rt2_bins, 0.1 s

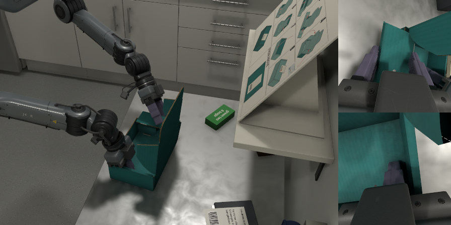R 426 -128 19, 35 5 -94, 12 -99 0, 0. L 424 86 76, 65 -35 -67, 11 -84 54, 60. Base. Camera 879 -753 990, -33 65 -68, 89 46 1

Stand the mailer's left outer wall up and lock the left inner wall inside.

0 128 128 128 128 128 128 254 131 122 129 138 129 128 92 128 128 128
